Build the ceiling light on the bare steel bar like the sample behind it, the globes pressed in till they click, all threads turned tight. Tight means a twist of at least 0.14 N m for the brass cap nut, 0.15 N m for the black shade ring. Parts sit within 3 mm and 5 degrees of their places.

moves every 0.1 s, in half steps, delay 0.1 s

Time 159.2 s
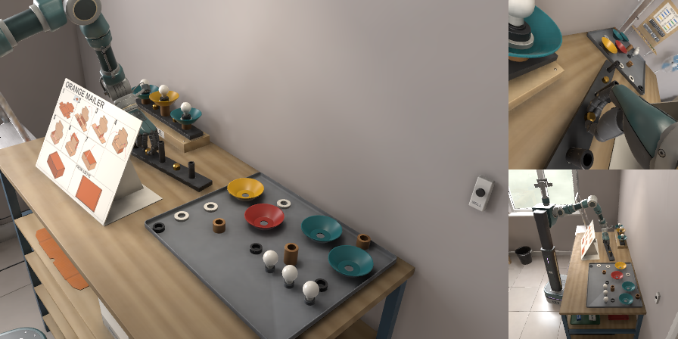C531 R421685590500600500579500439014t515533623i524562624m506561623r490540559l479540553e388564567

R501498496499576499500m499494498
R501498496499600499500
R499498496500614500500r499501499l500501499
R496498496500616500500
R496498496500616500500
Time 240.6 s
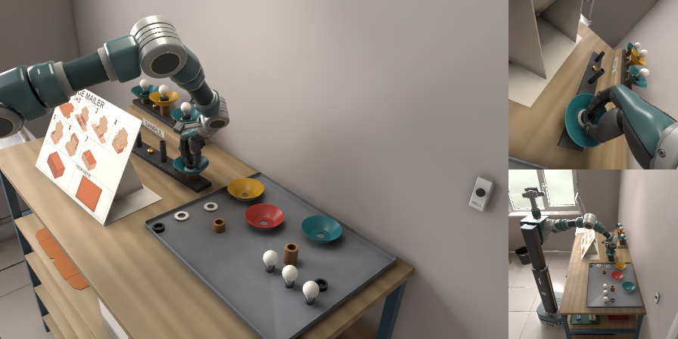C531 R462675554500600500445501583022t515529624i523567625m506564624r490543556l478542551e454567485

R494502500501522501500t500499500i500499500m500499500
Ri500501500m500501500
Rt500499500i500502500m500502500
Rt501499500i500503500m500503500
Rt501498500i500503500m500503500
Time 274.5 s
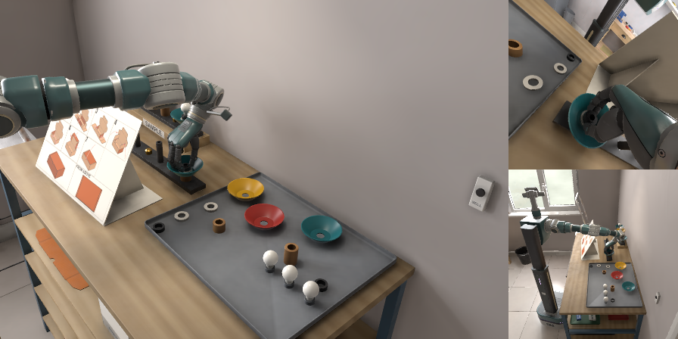C531 R458677551500600500428500431023t515528624i524565624m506567625r490540564l479539558e451596501

R496498496500502500500t504536484i497484495m499481492r500500497l501500497
R496498496500510500500r500500497
R496498496500522500500t504533486r500500497l500500498
R496498496500536500500t503529489i498486496m501484494r500500497l500500498
R497498497500548500500t504525491i498489497m501487495l500500498
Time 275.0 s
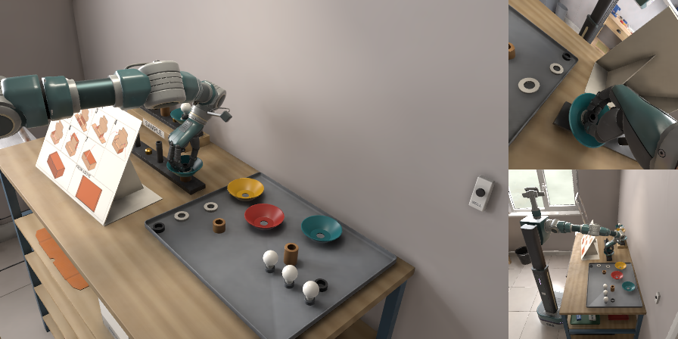C531 R458677551500600500421500439022t513529624i524564625m505567625r490540561l479539555e451595500

R497498497500552500500t505520494i498492498m501489497r500501497l500501498
R496498499500552500500t507515496i498495498m499491497l500501498
R497498500501542499500t510511498i498497499m499493498
R500498497501530499500t510508498i499498499m499495498r500501498l500501499
R499498496500516500500l500501499
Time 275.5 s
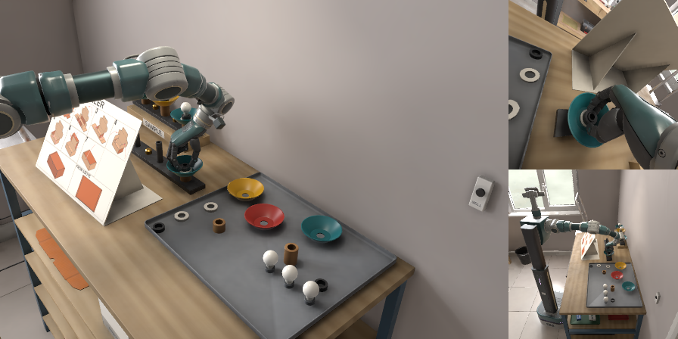C531 R457677551500600500403500475023t510528624i524566625m506566625r490541557l479540552e453587498

Rt511511498i499495499m500494498r499501499
Rt511518495i498492498m500491497r499502500
Rt512527491i498487496m499487495
Rt509522493i498489497m499490496r500501500
Rt503507499i500497499m500497499r500499500
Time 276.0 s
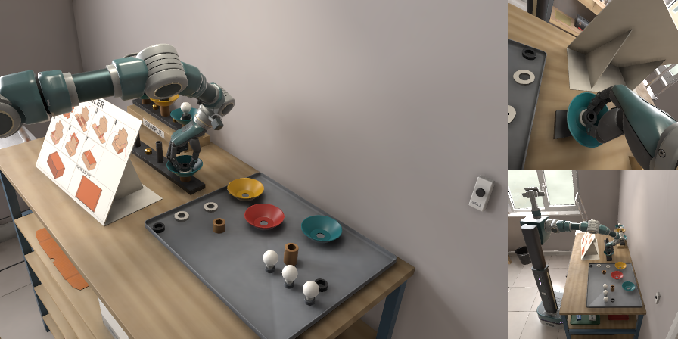C531 R457677552500600500402500480023t511528624i524566625m506565625r490543556l478541551e453586497

Rt500499500i500501500m501501500
Rt500498500i500502500m500502500
Rt501497500i500502500m500502500
R500498494t501497500i500503500m500503500
Rt502494500i500506500m500506500r500499501l500499501
Rt503495500i500505500m500506500r500500502l501498503
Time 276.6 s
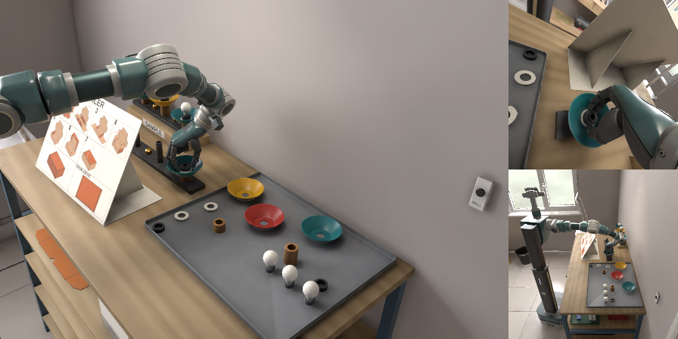C531 R457677551500600499402500480029t510525624i524568625m506569625r490542556l478541551e453586497

Rt504496500m500504500r500499506l501498505
Rm500501500r500499505
Rr500499503
Rr500500502l500500502
Rr500500502
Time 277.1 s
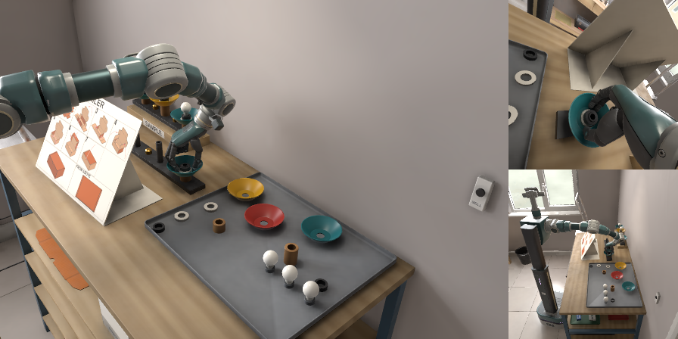C531 R458677551500600499402500480039t514520624i524573625m506574625r490541562l479539556e453586497

R497498500l500500502
Rr500500502
R497498497r500500502l501500502
hold
R499490496
R499480496
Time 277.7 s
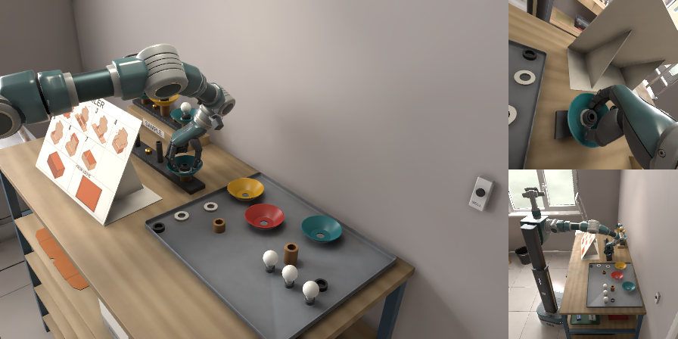C531 R457677551500600499402500480039t514519624i524573625m506574625r490541565l479539559e453586497

R504464487503496500500
R514448474501490501500
R529448453500482500500t501497500i500503500m500503500
R544466429500474500500e502470480
R555480411500468500500e504476479
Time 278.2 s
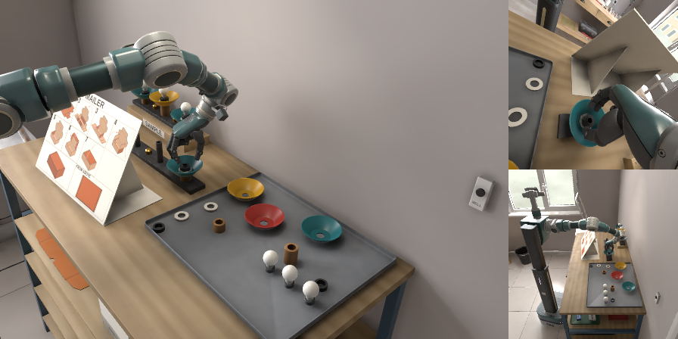C531 R461667546500600500404500473040t514519624i524574625m506575625r490541566l479539559e453577494

R561486406500464500500t500499501
R561488406500464500500
R561492406500464500500
R561496406499464499500
R561500406499462499500
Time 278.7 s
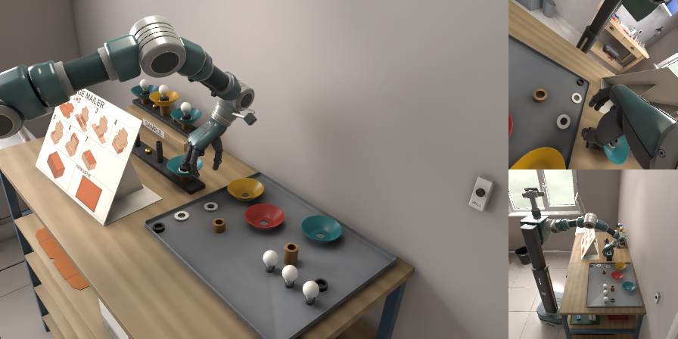C531 R477664523500600501417500445045t515516625i524576625m506577625r490541566l479539559e453569488

R559504407500462500500
R559506407500464500500
R559506407499464499500
R559506407499464499500
R559508407499464499500
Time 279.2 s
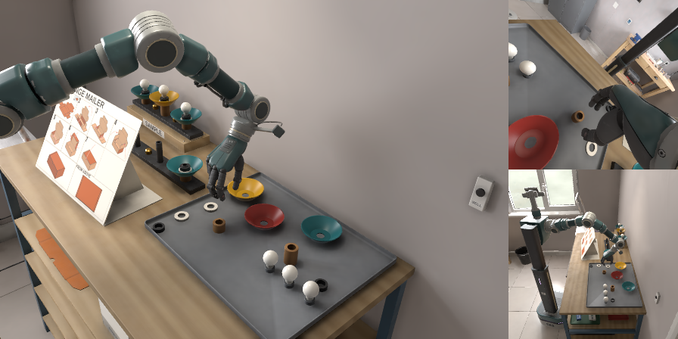C531 R493665498500600500440500420045t515517625i524576625m506577625r490541566l479539559e453566485

R559512407500464500500
R559516407501462499500e512518484
R558518408501464499500e512522484
R555518414499466499500e511526488
R550520423499468499500
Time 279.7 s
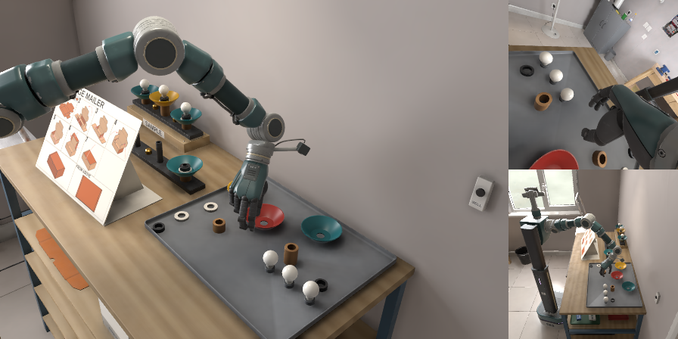C531 R509669473499600501469500405045t515517625i524576625m506577625r490541566l479539559e455567481

R539516440499474499500
R523512461500484497500
R511504480500492497500
R501502493
hold
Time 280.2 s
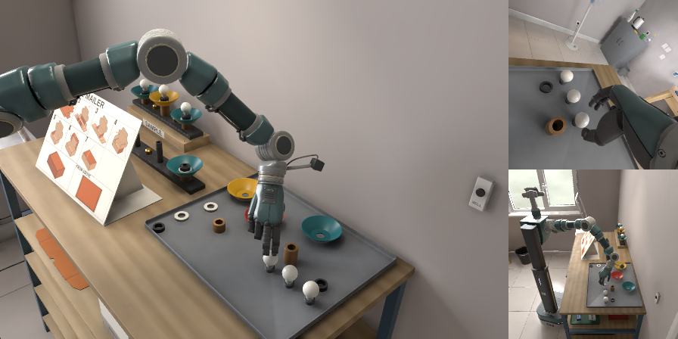C531 R519673459500600500488500401045t515517625i524576625m506577625r490541566l479539559e457571478

hold
hold
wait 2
R494498503
hold
hold
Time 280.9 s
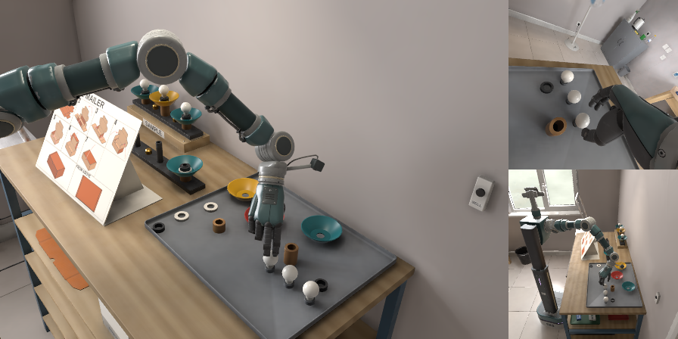C531 R519673459500600500488500401045t515517625i524576625m506577625r490541566l479539559e457571479

hold
R496506499
R496516499
R496530499
R494536500
R496530501
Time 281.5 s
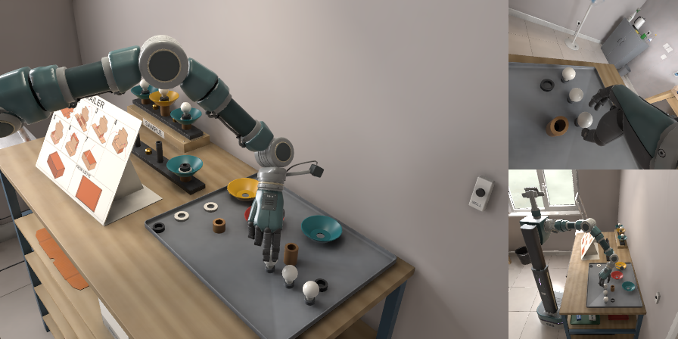C531 R519679459500600500488500401045t515517625i524576625m506577625r490541566l479539559e458576480

R496520501t500504500i500498500m500497500
R496508499t500506500i500492500m500491500
Ri500490500m500490500
Rt500506500i500495500m500495500
R494498500t500505500i500496500m500496500
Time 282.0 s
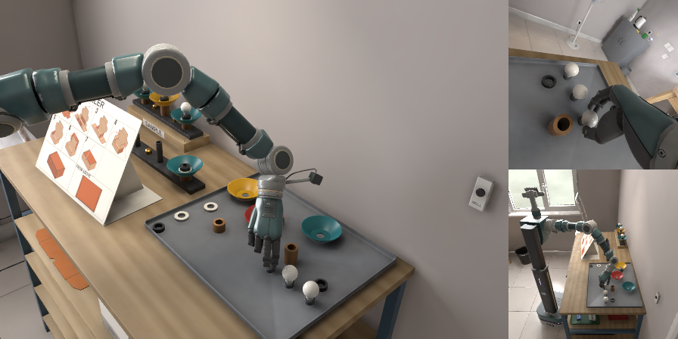C531 R519682459500600500488500401032t515521625i524568625m506569626r490541566l479539559e458578481

Rt500506499i499499500m500498499
Rt501513496i499494498m500493497r500500498l500501498
Rt502522493i498491497m499489495r500500497l500500497
Rt502522493i499490497m499488496l501500497
R496494501t501522494i499490498r500500497l501500497
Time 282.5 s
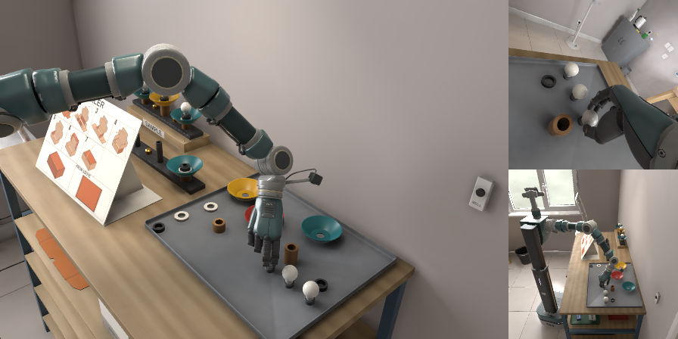C531 R519682459500600500488500401028t516525624i524567625m506568625r490541563l479539557e458578481

R496484501m500488496r500500497
R493470502500498500500i498489497l500500498
R486448512500496500500r500500497l500500498
R475434526500494500500
R458438552500490500500i499490497r500501497l500501498
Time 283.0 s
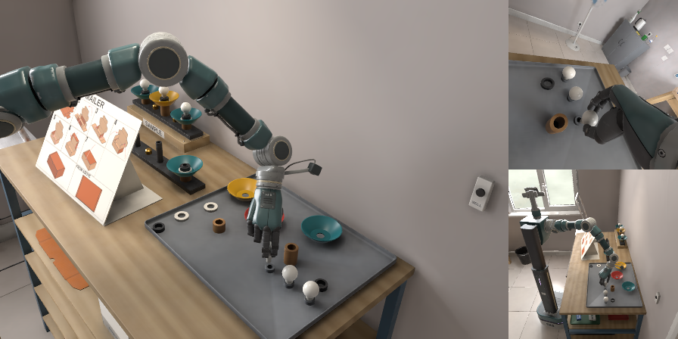C531 R518674461500600500490500400028t515524624i523567625m506568625r490540560l479539554e457573480

R445454575500484500500
R438466590500480500500
R437470592500480500500r500501498l500501499
R434474592500480503500e480468512
R435476590501480501500e483476512
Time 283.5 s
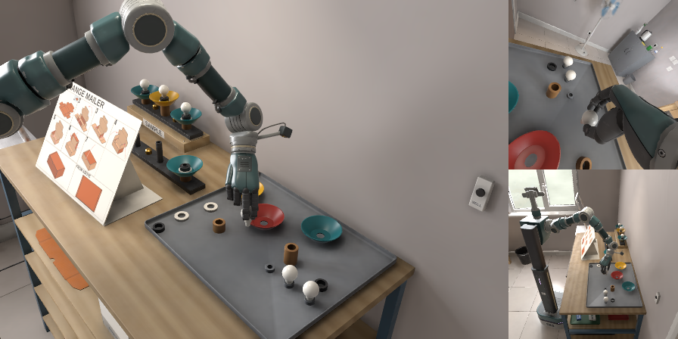C531 R504663481501600500506500400028t515524624i524567625m506568625r490542557l478541552e450556482

R435480590500480500500e483484517
R434484592500480500500
R435488593501480501500
R435488593501480501500
R434490592500480500500
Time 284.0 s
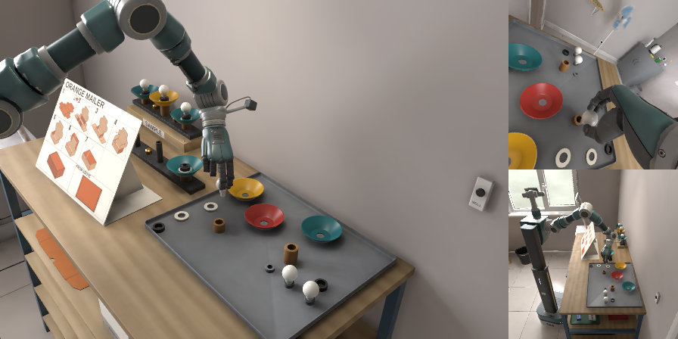C531 R485658509500600500526500403028t515524624i524567625m506568625r490542556l478541551e444550488

R432492590500480500500
R435496590501480501500
R437498592501480501500
R437500592501480501500
R435504590500480500500
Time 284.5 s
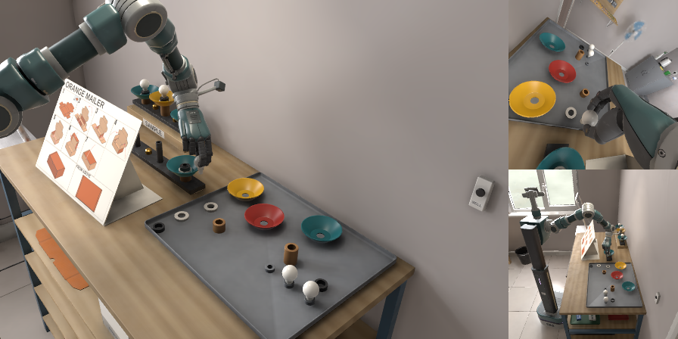C531 R470657531500600500542500409028t515524624i524567625m506568625r490542556l478541551e443553494

R439506583500482500500
R446506573501484501500
R461502552503488500500
R475500532503492500500
R487500513501496501500
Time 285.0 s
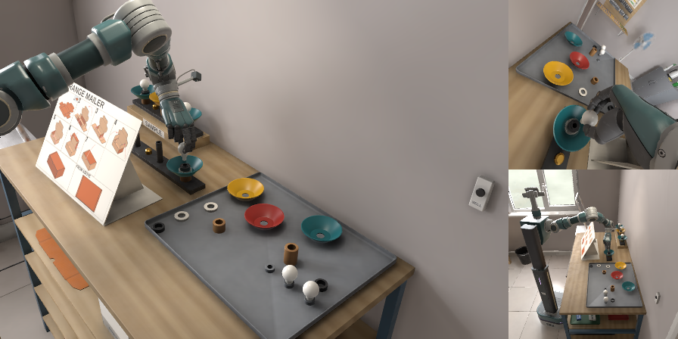C531 R457659550501600499554499416028t515524624i524567625m506568625r490542556l478541551e443563503

hold
hold
hold
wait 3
R501496496t500522494r499501500l500501499
R503496494
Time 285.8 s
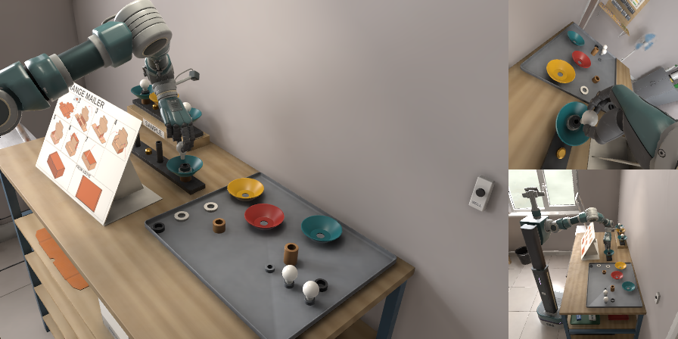C531 R456659551500600500555500416028t515524624i524567625m506568625r490542556l478541551e443565504

R500498494
hold
hold
R500506494508500497500
R501512493517500497500
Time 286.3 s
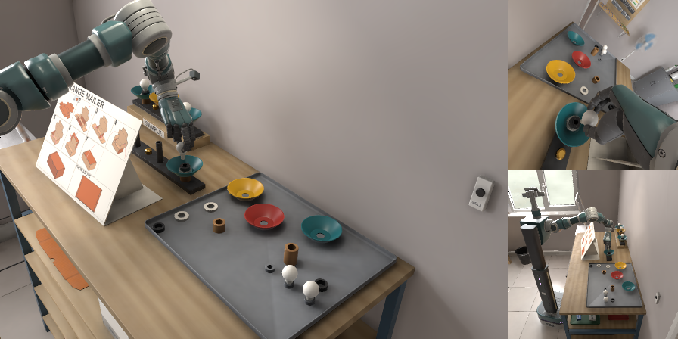C531 R456659551500600500555500416028t514524624i524566625m506568625r490543556l478542551e443564504

R501518490523500497500
R501522490524500495500
R501520493517500497500
R500516494
R498512493
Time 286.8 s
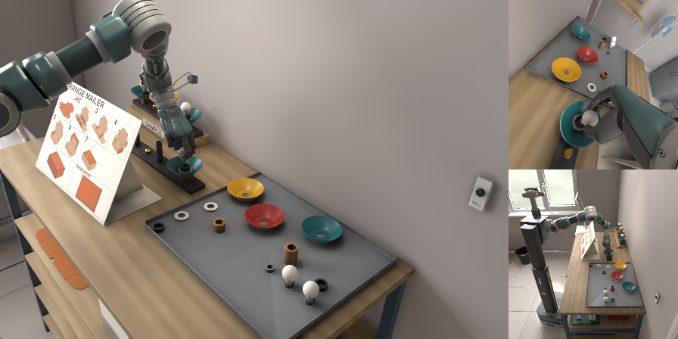C531 R457664550503599517555512417028t514524624i524566625m506568625r490543556l478542551e444561501

R498506490
R498500493494500500500
R499498499487500502500t503522494
R500502506480500503500
R503502508476500505500
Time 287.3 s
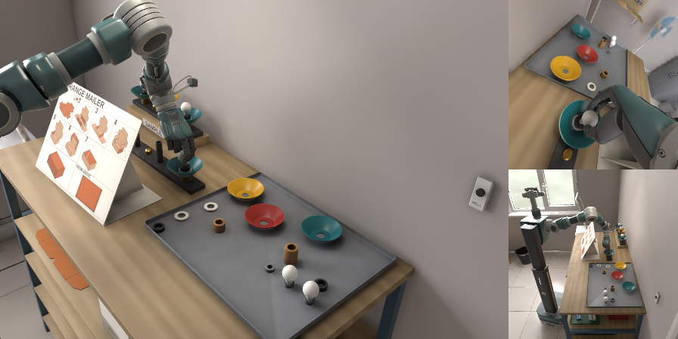C531 R457665550502599513555510417028t514524624i524566625m506568625r490543556l478542551e444563502

R503504506480500503500
R501504504490500502500
R500502500
R499500496
hold
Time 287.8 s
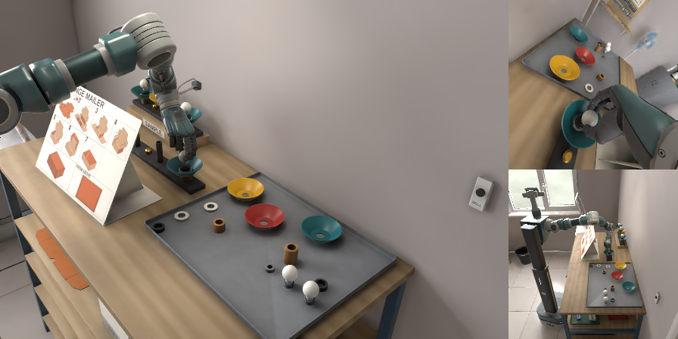C531 R458667552500600500555500416028t515524624i524566625m506568625r490543556l478542551e445572505

hold
R500500497t502526492i498489497m500487495
R500502497t502521494i498491497m500489496
R499502496t501507499i500497499m500496499
Rt500499500i500501500m500501500
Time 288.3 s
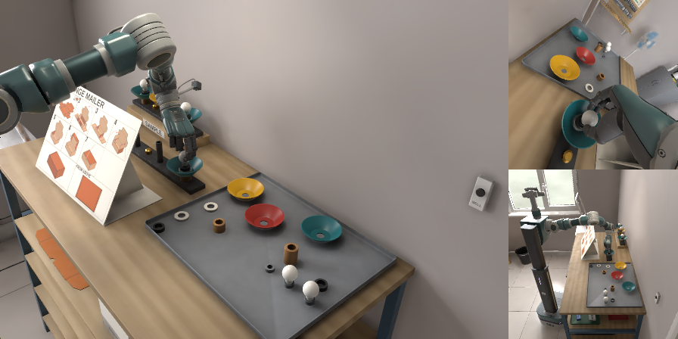C531 R458667552500600500555500416028t515524624i524566625m506568625r490543556l478542551e445572505

Rt500499500i500501500
Rt500499500i500502500m500502500
Rt500498500i500503500m500503500
Rt500497500i500504500m500504500
hold
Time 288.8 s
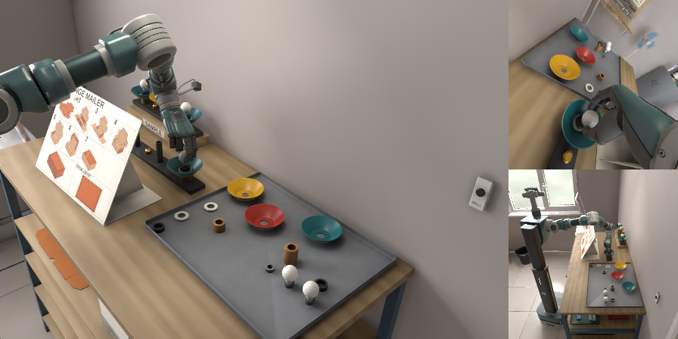C531 R458667552500600500555500416034t515521624i524569625m506571625r490543556l478542551e446572505

Ri500501500m500501500
Rt500501500i500501500m500501500r500499502l501498504
R500496497r500498506l500499503
R499488496i500501501r500499504l501498506
R499480496t500504500i500499501m500497500r500499508l501499507
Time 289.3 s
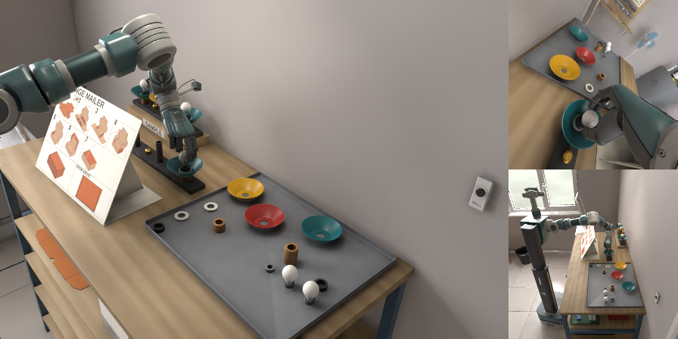C531 R458667552500600500555500416038t515520624i524572625m506573625r490541560l478541554e446572505

R497474494t500506500i500496500m500495500
R497474494i500494500m500495500
R499482496t500505500i500494500m500495500
Rt500504500i500495500m500495500
Rt501514496i499493498m500493498r500500499l500500499
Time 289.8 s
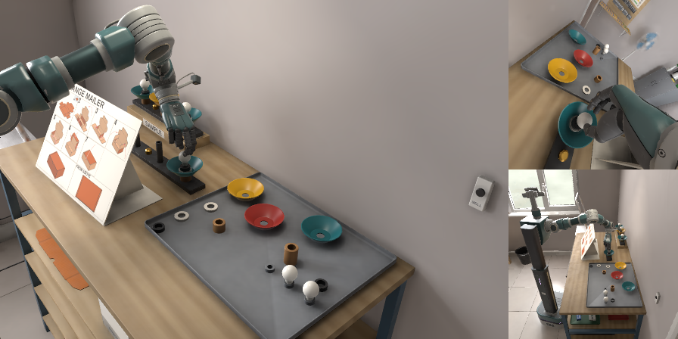C531 R457662551500600500555500416025t515526624i524566626m506567625r490541566l479539560e445568504

Rt500501500i500497500m500498500r500499500
R499498496t500502500i500496500m500496500
Rm500497501
R499498496t500502501i500495500m500496500
Rt500503500m500496500
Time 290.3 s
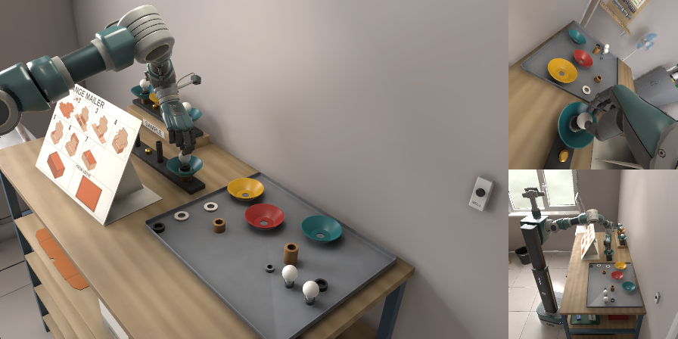C531 R457662551500600500555500416013t515532624i524560625m506560625r490540566l479539559e445568504

Rt500504500m500497500
Rt501508498i499496499m500496499r500501499
Rt503525490i498488495m499489494r500501498l500500498
Rt500501500i499500500m501500500r500501500l500500501
Rt500501500i500500501m500499500r500500499l501500500
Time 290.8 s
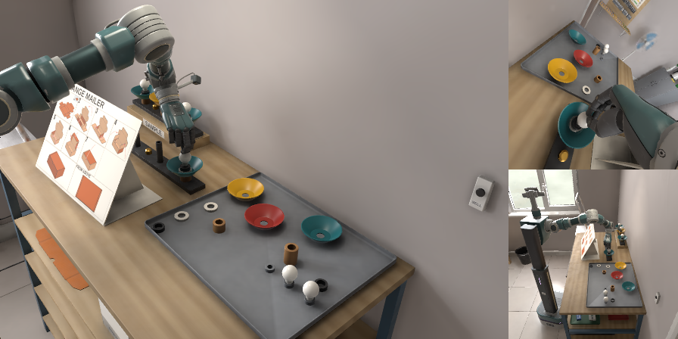C531 R457662551500600500555500416000t516544621i523553624m505552622r490540565l478539558e445568504

Rt500499501i500499500r500500498l501500499
R499508499t500502500i500497499m500498500r500500497l500500497
R499514499t499492503i501503501m500503502r500500501l500500501
R499520496t499489504i500503501l500500502
R499528496t499487505l500500502
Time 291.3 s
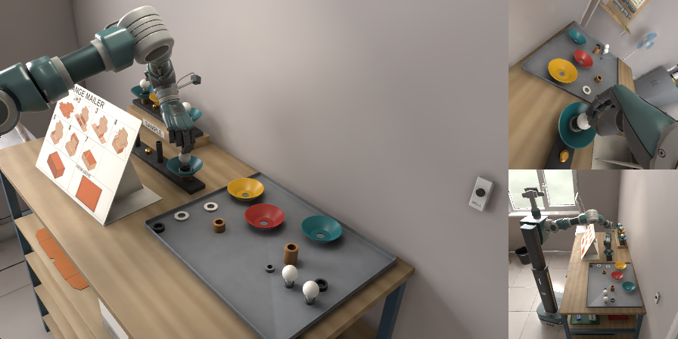C531 R457662551500600500555500416000t515545622i524556625m506555625r490540564l479539558e445568504

R499534496t499486504m500501500r500500501
R499540496t500483505
Rt500480505
Rt500478506
Rt500476506
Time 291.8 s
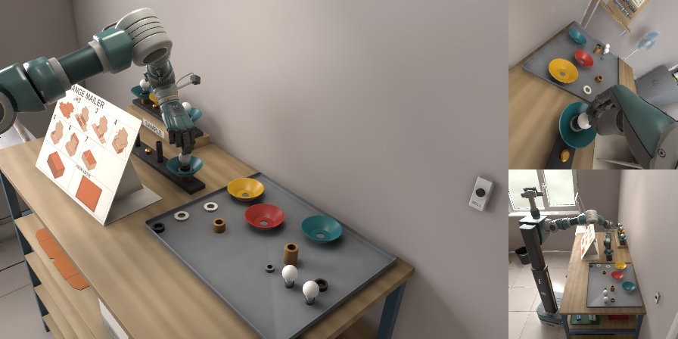C531 R457662551501600501555501416000t515546621i524557626m506557625r490540566l478539559e445570505

Rt500474506
Rt500472507
R497530494t501471507
R497522494t501465506i500503500m500503500
R496516499t501460503i500507500m500507500
R493512502t502465503i500502500m500502500
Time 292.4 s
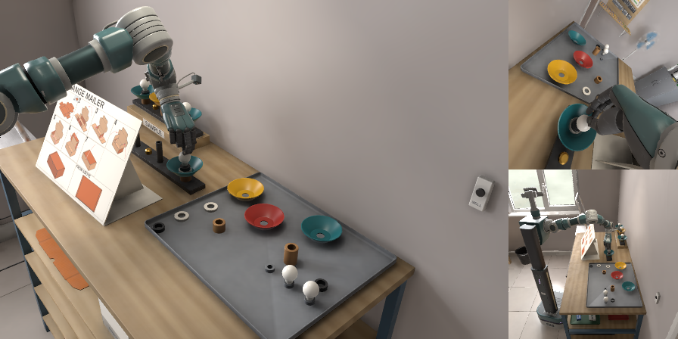C531 R458662550501600501555500416003t514541624i523558626m506558625r490540566l478539559e445569504

R490510502t502468501i500505500m500505500
Rt500502499i500509500m500509500
Rt499510498i500513499m500513499
Rt499512498i500510500m500510500
Ri500505500m500505500
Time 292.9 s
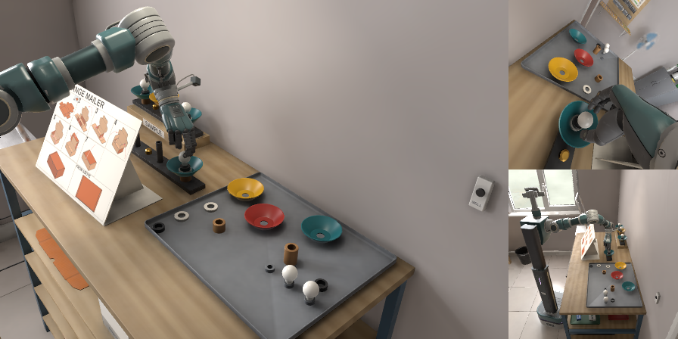C531 R457663551500600500555500417041t516515625i523571625m506572625r490540566l478539559e445569504

hold
R500508497
R500516497
R499520496
R499518496
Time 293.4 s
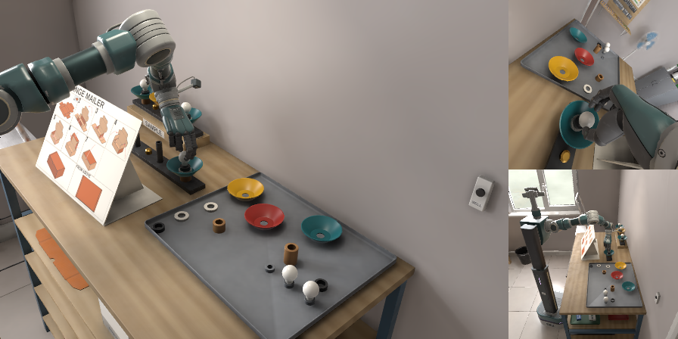C531 R457666551500600500555500416040t515519624i524574625m506574625r490540566l478539559e445570505

R499512496
hold
Rt500501500
Rt500503500i500497500m500498500
R500498497t499500500i500495500m500495500
Ri500495500
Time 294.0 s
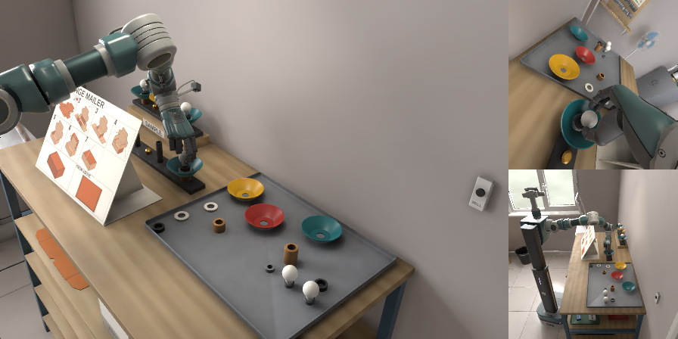C531 R457668551500600500555500416038t515520624i524571625m506573625r490540566l478539559e446572505

Ri500495500m500495500
Rt500501500i500499500m501500500
Rt501508499i500497499m500498499r500500499
Rt502517497i499494498m500494498r500500497l501500498
Rt502524494i499490497m499490496
Rr500500497l501501497
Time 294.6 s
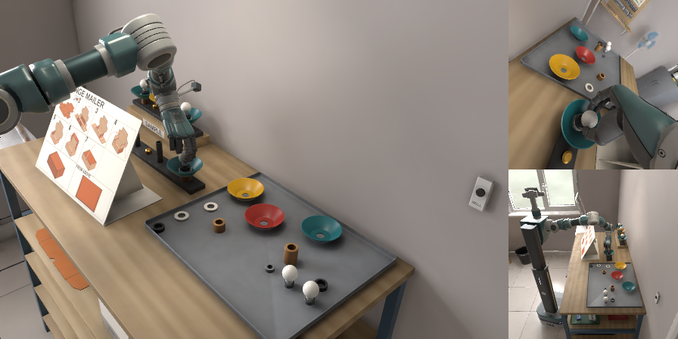C531 R457668551500600500555500416031t515521624i523567625m506568624r490540565l478539559e446572505

R500496494t502523494i499489497m500491497r500500497
R500494494l501500498
R499494496r500500497l500500498
R499492496l500500498
hold
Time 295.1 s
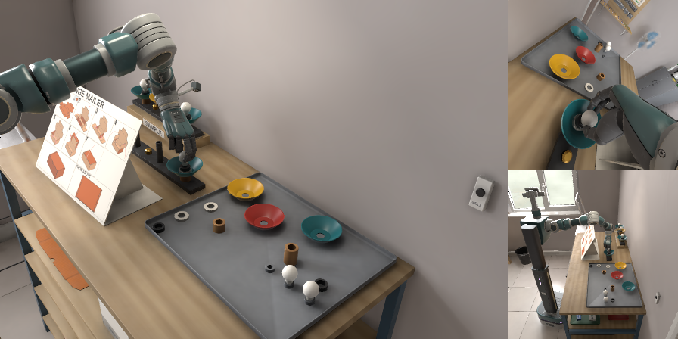C531 R457668551500600500555500416029t515522624i524566625m507566624r490540561l479540555e445572505

Rr500501497l500501498
hold
hold
R499496496t501512498i499495499m500496499r499500500
R499498496t500499500i500499500m500499500r500499501l500499501
Ri500501500m500501500
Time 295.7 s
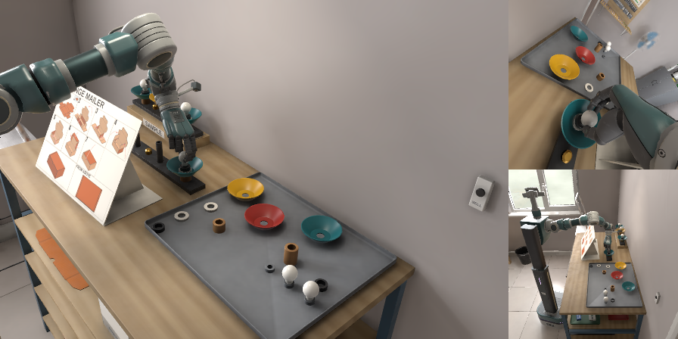C531 R457668551500600500555500416030t515522624i524566625m507567625r490541557l478541552e445572505

R500500497t500499500i500502500m500502500r500500501
R500500497t500499500i500503500m500503500
Rt500498500i500503500m500503500
Rt500496500i500506500m500506500r500500502l501500502
Ri500506500r500500504l500500503
